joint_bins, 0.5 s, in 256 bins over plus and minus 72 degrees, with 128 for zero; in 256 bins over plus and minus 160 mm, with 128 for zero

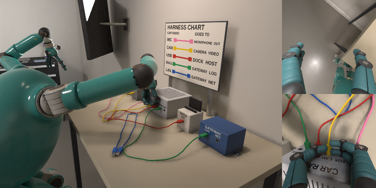R joints 132 77 -88 96 -78 105 146, 524 -306 41, -11 -23 -97, 16 96 -25, 5, tips 0 -12 129, 12 9 130, -12 10 131. L joints 141 125 -65 126 -67 111 -35, 339 419 165, 24 9 -97, 33 -94 0, 126, tips 0 75 145, 12 -74 147, -12 -74 147. Torso joints 305. Base. Camera -184 -991 432, 65 69 -31, 73 -68 0

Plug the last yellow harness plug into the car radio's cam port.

128 128 128 128 128 128 128 36 128 123 128 128 133 128 128 134 128 128 128 128 128 128 128 128 255 128 128 128 128 128 128 128 128 128 128 128 128 128
